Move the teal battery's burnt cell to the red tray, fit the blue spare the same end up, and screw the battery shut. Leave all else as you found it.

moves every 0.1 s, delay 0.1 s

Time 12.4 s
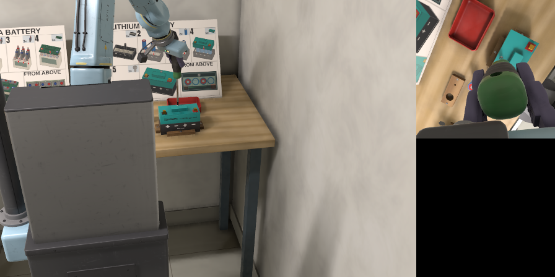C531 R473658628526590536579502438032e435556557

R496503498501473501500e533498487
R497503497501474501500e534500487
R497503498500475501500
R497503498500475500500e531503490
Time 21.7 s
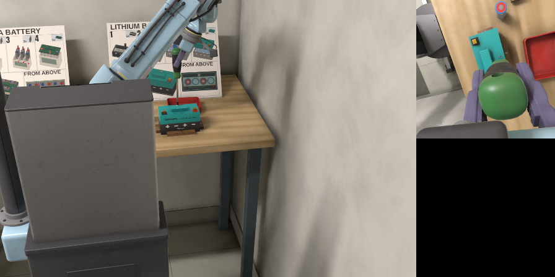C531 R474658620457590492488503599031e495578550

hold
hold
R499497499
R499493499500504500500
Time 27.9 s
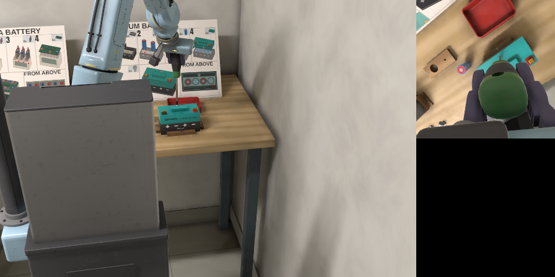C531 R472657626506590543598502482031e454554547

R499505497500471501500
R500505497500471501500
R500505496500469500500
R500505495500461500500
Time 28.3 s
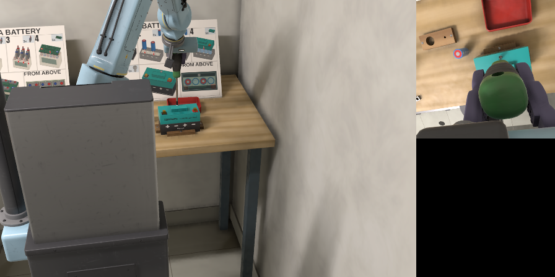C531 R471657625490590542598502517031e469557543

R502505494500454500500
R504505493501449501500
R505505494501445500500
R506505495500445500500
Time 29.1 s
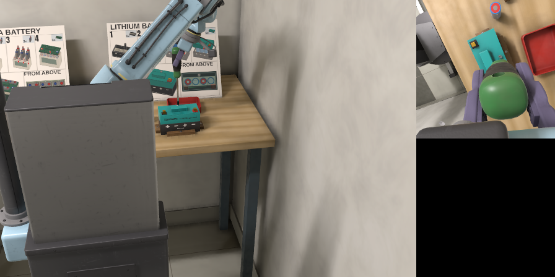C531 R474657620457590498500503600031e497578548

R500506500500498500500
hold
hold
R499501500
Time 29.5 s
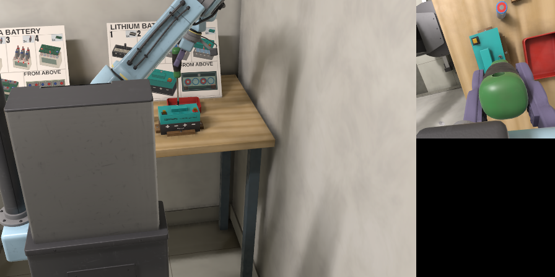C531 R475657620457590492487502599031e498579549

R499496501500504500500
R496495502500521501500
R494496502500540501500
R494498503500550500500
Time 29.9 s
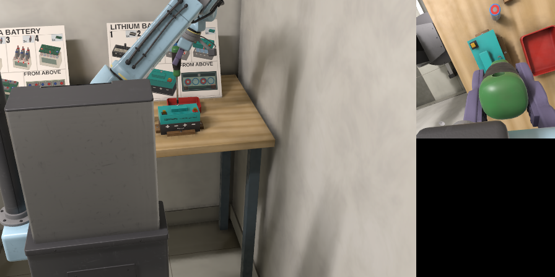C531 R474656620456590498500502600031e497577547

R494499506500552500500
R495500507500552501500
R497500507500551500500
R498500506500547500500
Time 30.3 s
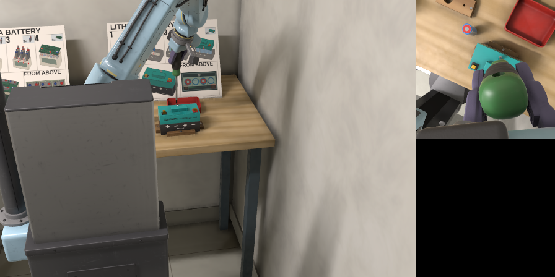C531 R471656623469590531575503566031e485565540

R499499506500539500500
R500500505500532500500
R500500504500529500500
R500500504500528500500
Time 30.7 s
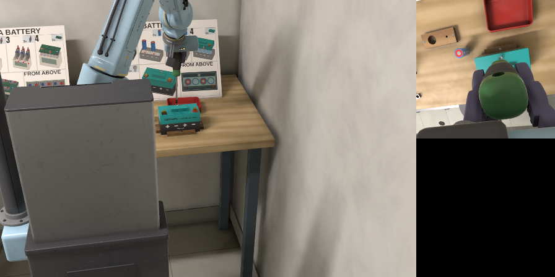C531 R471656625491590543599503514031e468557542

R501500504499527500500e469494512
R502500504499526500500e471497512
R502501503500526500500e471498512
R501500503500526500500e471499513
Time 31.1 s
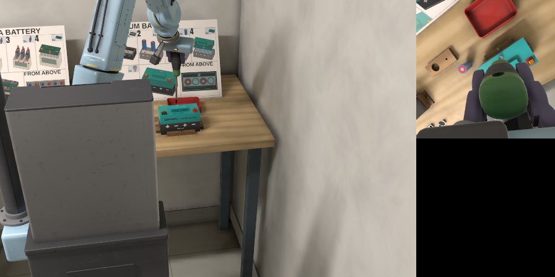C531 R472656627508590543597503475031e454554547

R502500503500527500500e472501513
R503500503500528500500e475502513
R503500503499528500500
R503500502499528500500e478505515
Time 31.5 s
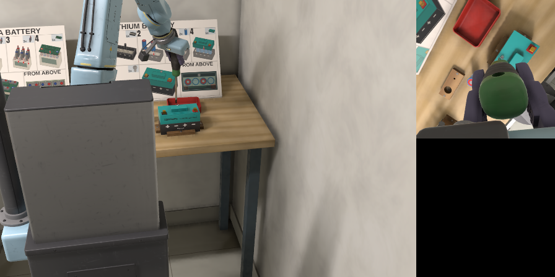C531 R473655628525590536579503438031e443554552

R504501502500533500500
R507501501500542500500
R507501501500550500500
R508501499499555500500e482520532
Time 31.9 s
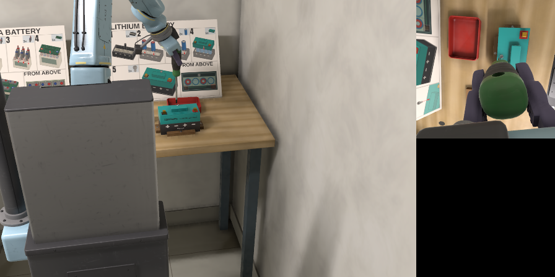C531 R475655628540590517534503406031e432557560

R508501497499558501500
R508502495500558501500
R506502494500558500500
R505502493500558500500
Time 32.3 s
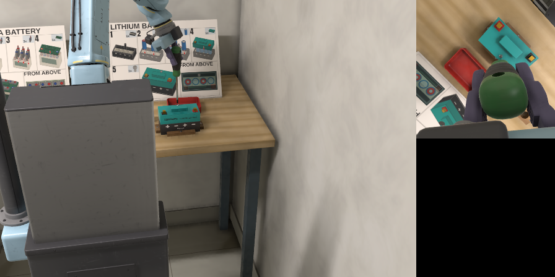C531 R478655627541590485460503408031e426567573

R503502492500558501500
R502501491500558501500
R500501492500551501500e517514513
R500501495500529501500
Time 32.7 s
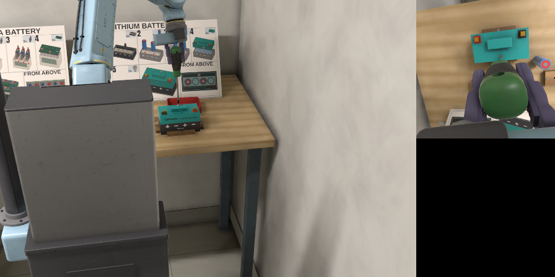C531 R479656624511590458402503481031e428577584

hold
hold
hold
hold
R500500500
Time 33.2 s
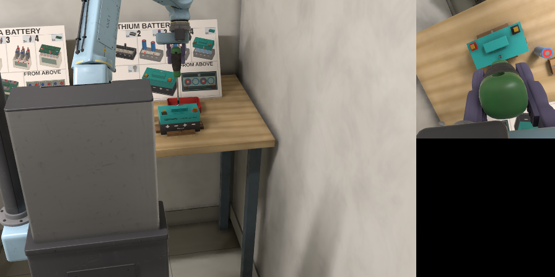C531 R479656623504590456400503497031e432578586

R500501500499500501500
R500505500
R500508501500496500500
R501507504500476499500
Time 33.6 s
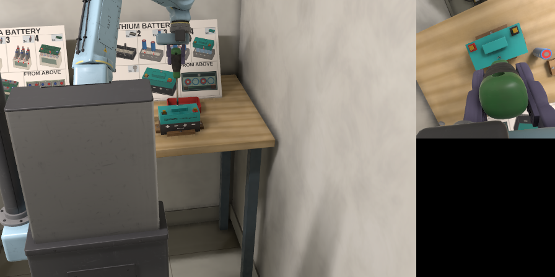C531 R479657623503590456400501496031e432579586

R500506507500454499500
R499506509500444499500
R498506509501441500500
R496506509500441500500
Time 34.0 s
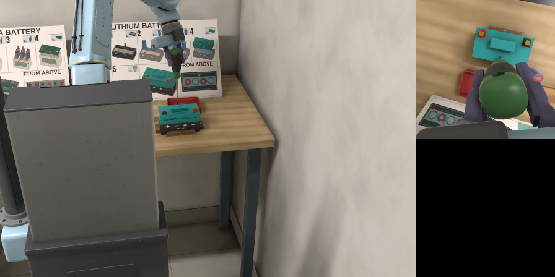C531 R479657625530589467424502435031e427575582

R494505508501441500500
R492505506501441500500
R492505505501441501500e515476468
R491505503500441501500e523478468
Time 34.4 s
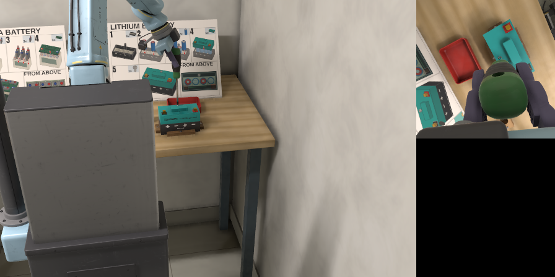C531 R477657628545589497490501401031e425564570

R491505502500444501500e528482471
R492504500501454501500
R494504500501465501500
R495504499501469501500
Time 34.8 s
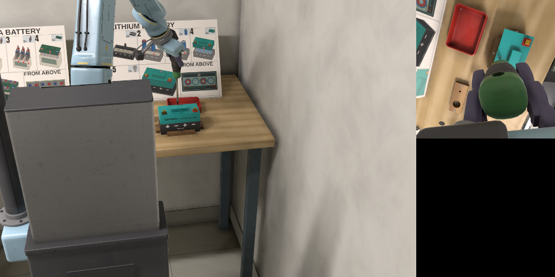C531 R474657628532589531568501427031e436556557

R495504499501471501500e527497487
R496504499501473501500e528499488
R496504499500474501500e530501489
R497504498501475501500e533502489
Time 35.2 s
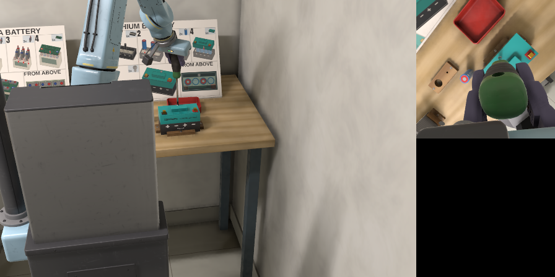C531 R472657627519590540590501457031e447554551

R497504497501475501500e534503488
R497504498501475501500e535506489
R498504498500473501500e537508489
R498504497501471501500
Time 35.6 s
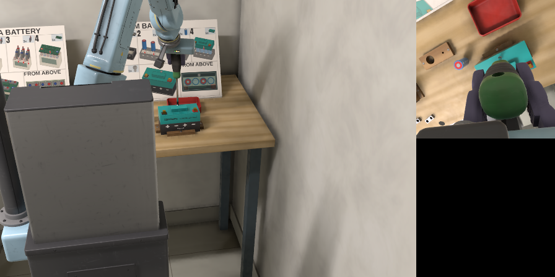C531 R471657626500590544600501497031e460555546

R499503496501471501500
R499503496501469501500
R500503496500462500500
R501503494500455500500
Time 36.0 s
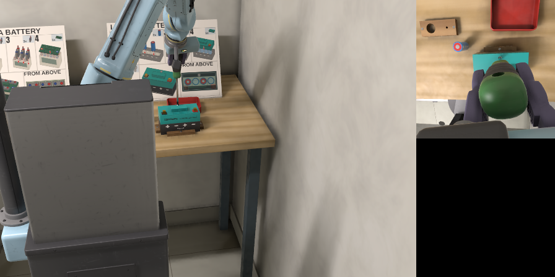C531 R471657624481590540591501542031e476560540

R503503494501451501500
R505503494501450501500
R505503495501449500500
R506503496501450500500
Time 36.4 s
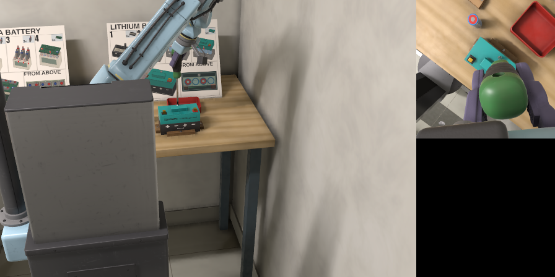C531 R472657621459590516540502592031e496573540

R506503497500453501500
R504503499500471501500
hold
hold
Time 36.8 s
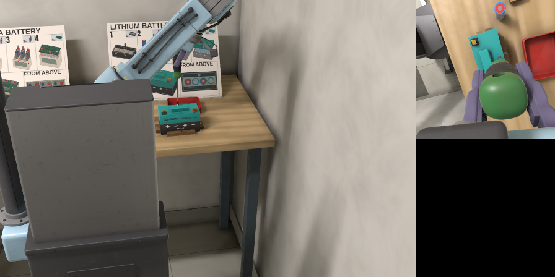C531 R475657620456590493488502599031e502583547

hold
R499498500500499500500
R499493500500502500500
R496492501500520500500
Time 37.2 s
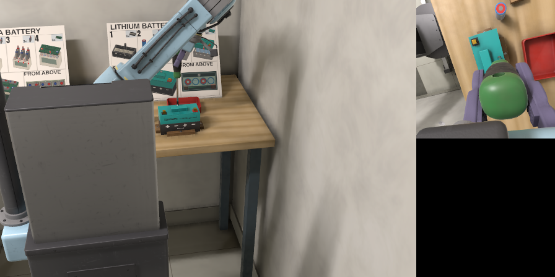C531 R474657620456590493488502599031e502583547

R494495503500539500500
R494498503500547500500
R495499505500549500500
R495500506500551500500
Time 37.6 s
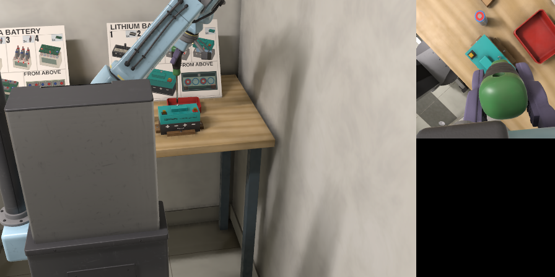C531 R472655621458590513534502594031e497575541

R496500507500550500500
R497500507500547500500
R499499506500541500500
R500499505500533500500
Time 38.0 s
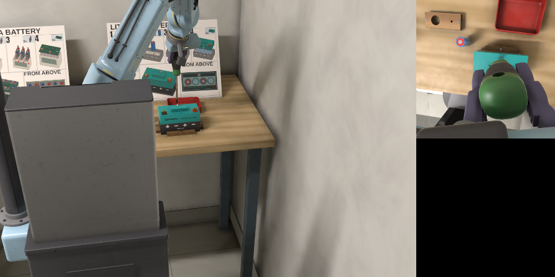C531 R471655624481590540592502539031e480562539

R501500504500528500500
R501501504500528500500
R500500503500528500500e465492513
R501500504499527500500e469495512
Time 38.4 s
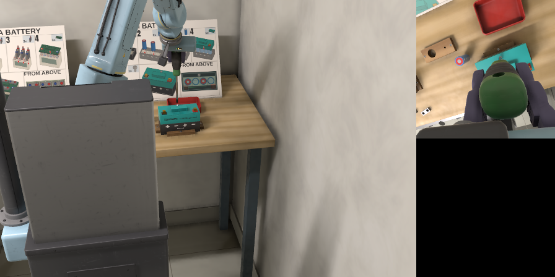C531 R471655626500590544600502496031e463555543

R502500503499526500500e470497513
R501501503500526500500e471499513
R502500503500526500500e474500513
R503500503500527500500e477502513
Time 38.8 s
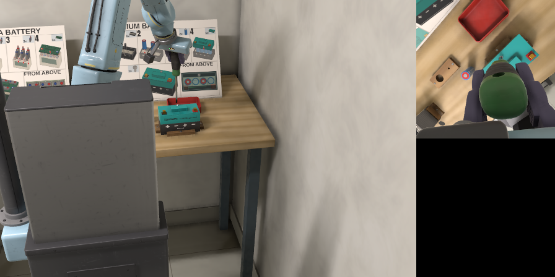C531 R472655627517590541591502458031e450554548

R503500503500528500500
R503500502499528500500
R504500502499531500500
R507501502499543500500
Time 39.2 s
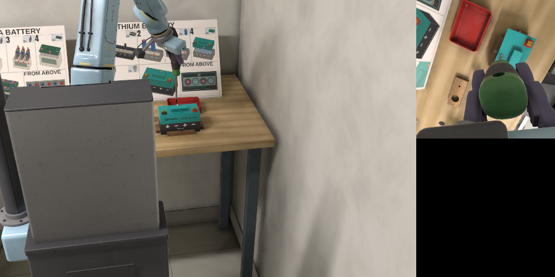C531 R474655628532590530565502424031e440555554

R508501501500553500500e479515530
R508501499500558500500e485519532
R508501497500558500500
R507502495500558501500
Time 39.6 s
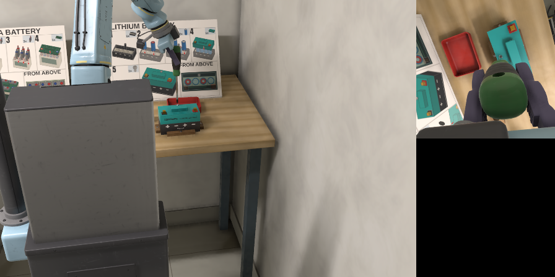C531 R477655628544590503503502400031e431561565

R506502494500558501500
R505501492500558501500
R503501492500558501500
R502502491499557501500e516519519
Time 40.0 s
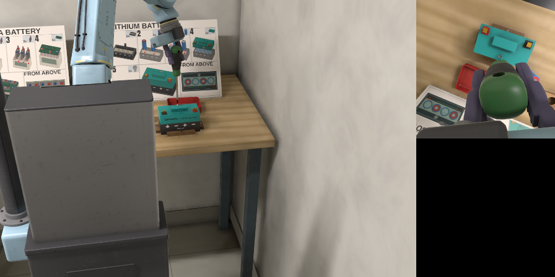C531 R479655625527590465418502443031e430571578

R501501492499550501500e517514513
R501501495500530501500
hold
hold
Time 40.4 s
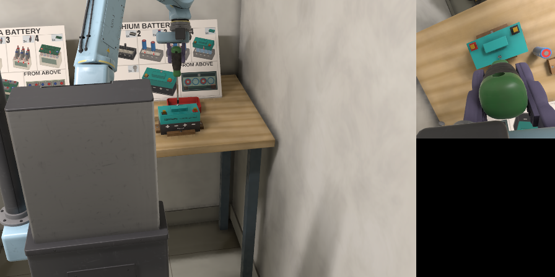C531 R479655623503590456400502497031e436577584

R500500500
R500501500
R500505500
R500508501500493500500
R500506504500471500500
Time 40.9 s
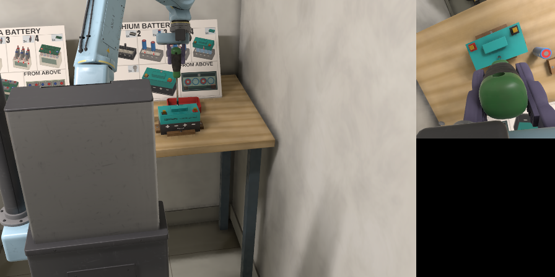C531 R479656623503590456400501496031e436577584

R500505508500451500500
R498505509500443499500
R497505509500441500500
R495505508500441501500e496477474
